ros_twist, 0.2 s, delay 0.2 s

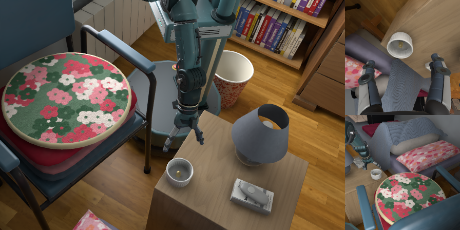R 174 525 630, 5 35 -93, -99 -13 -10, 106, tips 0 -63 122, 10 62 123, -10 62 123. Camera 474 1007 1468, -28 -56 -78, -95 28 14

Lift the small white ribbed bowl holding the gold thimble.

twist: {linear: {x: 0.004, y: 0.018, z: -0.027}, angular: {x: 0.15, y: 0.13, z: -0.14}}
gripper: {position: 0.106}
thumb: {thumb_x: 0.000, thumb_y: 0.000, thumb_z: 0.000}
index: {index_x: 0.000, index_y: 0.000, index_z: 0.000}
middle: {middle_x: 0.000, middle_y: 0.000, middle_z: 0.000}
